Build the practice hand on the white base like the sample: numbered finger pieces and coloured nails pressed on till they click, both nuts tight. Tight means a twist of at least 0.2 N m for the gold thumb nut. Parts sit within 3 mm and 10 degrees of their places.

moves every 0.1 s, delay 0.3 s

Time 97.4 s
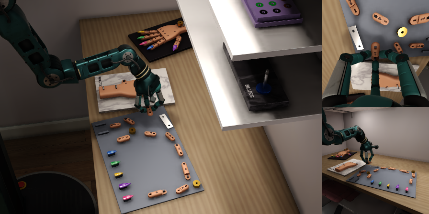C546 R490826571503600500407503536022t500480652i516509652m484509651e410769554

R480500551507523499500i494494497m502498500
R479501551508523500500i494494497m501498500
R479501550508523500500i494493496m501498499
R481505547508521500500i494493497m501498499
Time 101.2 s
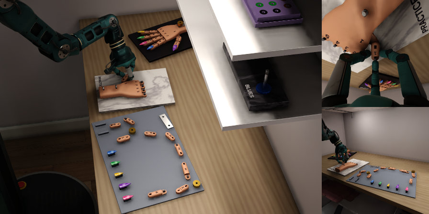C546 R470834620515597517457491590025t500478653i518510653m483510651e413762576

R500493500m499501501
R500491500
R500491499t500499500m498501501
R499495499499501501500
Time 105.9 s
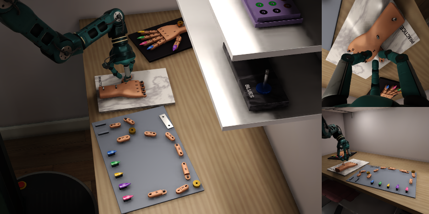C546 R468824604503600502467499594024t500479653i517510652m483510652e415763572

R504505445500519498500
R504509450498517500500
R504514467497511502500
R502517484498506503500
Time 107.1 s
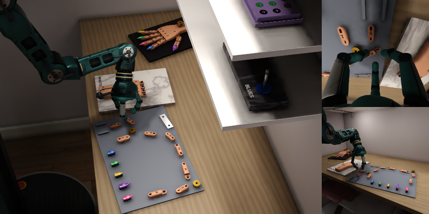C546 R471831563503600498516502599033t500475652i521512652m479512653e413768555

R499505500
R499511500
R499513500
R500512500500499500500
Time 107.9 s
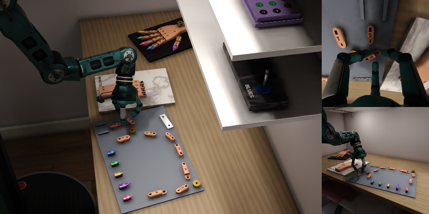C546 R471837563503600498515502599033t500475652i521512652m479512653e413768555

Rt500502500i498499500m503498500
Rt500505500i496497500m505497500
hold
Rt500505500i496497500m505497499
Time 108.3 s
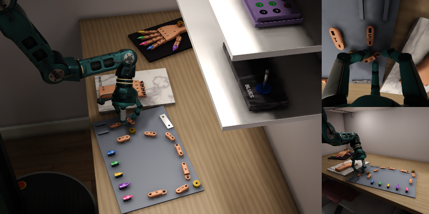C546 R471838563503600498515502599033t500475652i521512652m479512653e413768555

Rt500505500i496497500m505497499
Rt500505500i496497500m505497500
Rt500502500i495497500m502499500
Rt500502499i496498498m504498498
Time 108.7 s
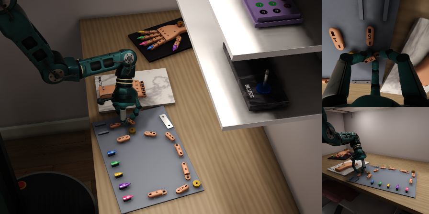C546 R471838563503600498515502599023t500480652i517510653m483510653e413768555

Rt500505497i493496495m507496495
hold
Rt500507497i494496497m508496496
Rm507496497
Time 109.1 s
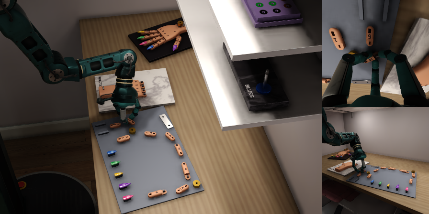C546 R471838563503600498515502599017t500483653i514508652m486508652e413768555

hold
R501496500
R501491500
R500486499
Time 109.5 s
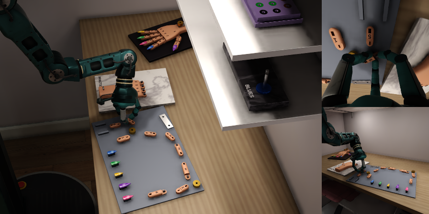C546 R471838563503600498515502599016t500483652i513508652m486508652e413768555

R499484499
R499489500
R500496500
hold
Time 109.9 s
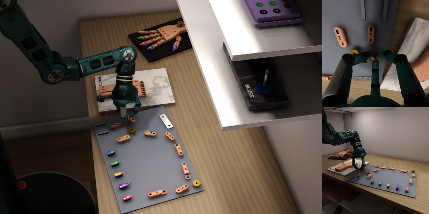C546 R471833563503600498515502599016t500484652i513508652m486508652e412768555

Ri495497498m507494497
R501499501500501499500m507494497
R502497502501506496500m507494497
R503494505503513493500m507494496
R504495507506520488500m507494496
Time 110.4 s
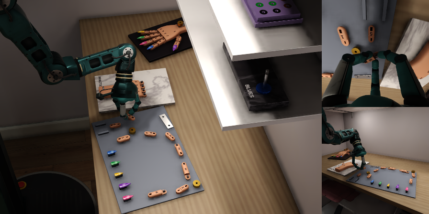C546 R471832563503600498515502599015t500484652i513508652m486508652e412768555

R505498509509524485500i496498498
R506500511512527486500t500501500
R506500509511524490500t500499503i500500503m499501504
hold
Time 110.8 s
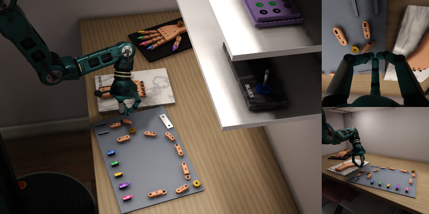C546 R473830566517599502537492593003t500489650i509505650m493504649e409769554

R501500501501503499500t500501502i499500502m500500502
Rt500504500i496498500m504498500
R500500500t500505500i495497500
R500500500500500500500t500505500
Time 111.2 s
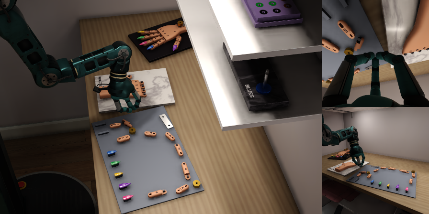C546 R476830569530595507558477578005t500488652i509505653m492505653e408770553

R500492500501500496500t500502499i497498498m503498498
R499482500503500491500t500505497i493496496m507496496
R505479500503500490500m508496496
R514482501502500493500t500505498
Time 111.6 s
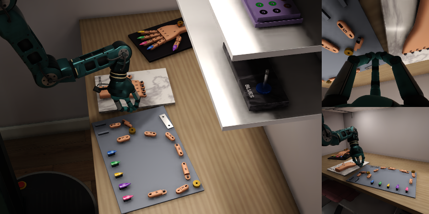C546 R476829569531595507558476578000t500492653i507504654m493504654e407770552

R514489501
hold
hold
R500500500
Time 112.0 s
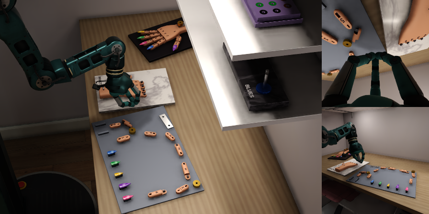C546 R479821569542590510554466577000t500492653i507504653m494504653e405770551

hold
Rt500496501i501501500m499501500
Rt500466507i529517507m471517507
Rt500435502i560535500m440535500
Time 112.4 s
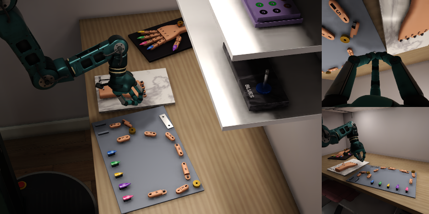C546 R480821569542590510554467577000t500492653i507504653m494504653e406770551

Rt500417487i579546485m421546485
Rt500437480i560534481m440535481
Rt500462481
Rt500483488i516509488m484509488
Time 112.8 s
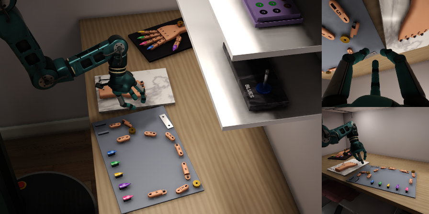C546 R480821569542590510554467577087t500446659i544525660m457525660e406770551

hold
Ri505503496m495503496
Rt500499498
R501500500498496500500
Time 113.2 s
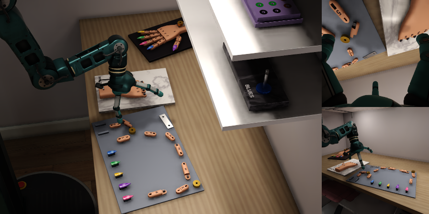C546 R480821569542590510554467577148t500394639i591553640m409553640e406770551

R503500501495490501500
R506500501492482502500
R509499501489475503500
R510500501487471504500
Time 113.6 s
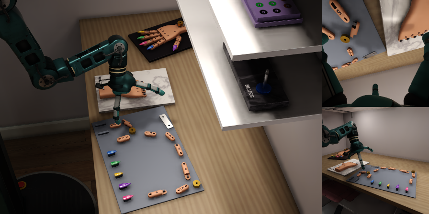C546 R481821569541591509551469580148t500392635i595555637m405555637e406770552

R510500502487468504500
R510499502488467504500
R510499501489467504500
R510500501490467504500
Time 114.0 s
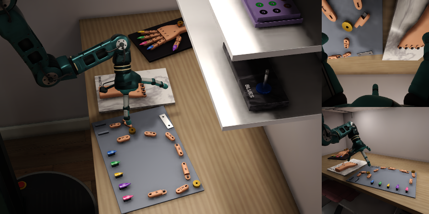C546 R484821570532594508517486597148t500392635i595555637m405555637e409769554

R511500501491467504500
R510500501492466505500
R510500501493466505500
R510506501494467504500
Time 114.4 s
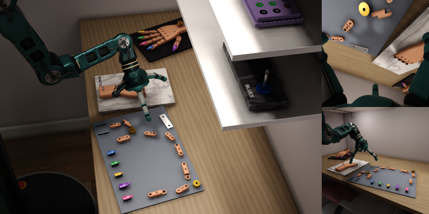C546 R488821570523597507474499596148t500392635i595555637m405555637e410769555

R510516501495468504500
R507523500496475504500
R503525500498486502500
R501521500500494500500
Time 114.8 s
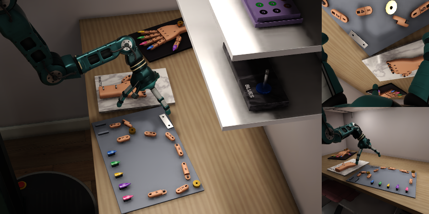C546 R492822571513599505430505571148t500392635i595555637m405555637e412768554

R500513500
R500506500
R500502500
hold
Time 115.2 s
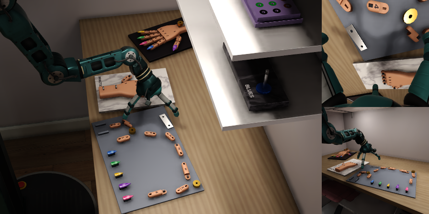C546 R494833571507600504414504550148t500392635i595555637m405555637e413768554

hold
R499505500
R499510500
R500510501
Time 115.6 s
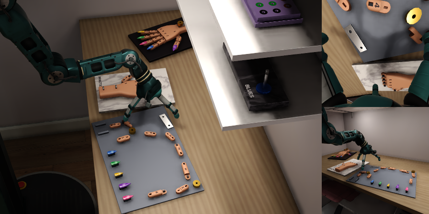C546 R494834571508600505414504551148t500392635i595555637m405555637e414768554

R501508501
R501505501
R501502501
R501501502
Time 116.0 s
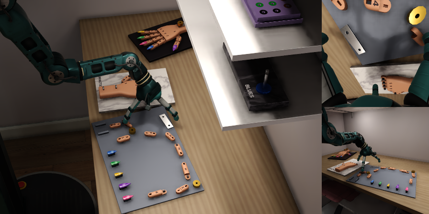C546 R494838571508600505414504551148t500392635i595555637m405555637e414768554

R502501503500500500500i498499501
R503500504
R503499504
R503500504i499499501
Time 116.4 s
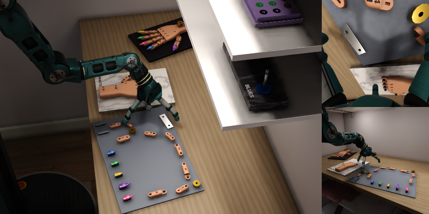C546 R495838572507600504414504550148t500392635i596555636m405555637e416767555

R503500504
R503500504
R503501504
R503501504
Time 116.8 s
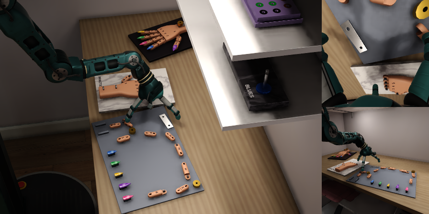C546 R496838573507600504414504550148t500392635i595555637m405555637e417766556

R502501504
R502501503
R503501503
R503501503
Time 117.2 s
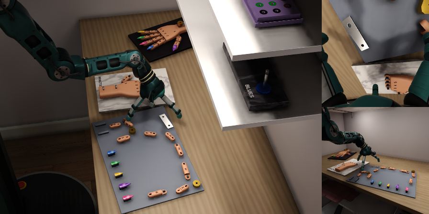C546 R497838575507600504414504551148t500392635i595555637m405555637e419766557

R502500503
R501496502i500500499
R501491501
R500489501
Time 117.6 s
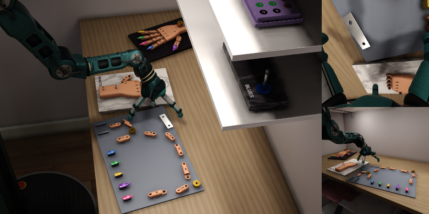C546 R498838576507600504414504551148t500392635i594554638m405555637e420765558

R500489500i502501499
R500493500
hold
hold
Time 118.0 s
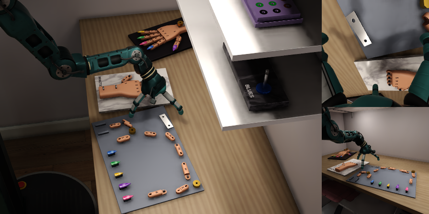C546 R499834577508600504414504550148t500392635i592553639m405555637e419765557

R497502495
R494504491
R491504488
R492503488
R493504490
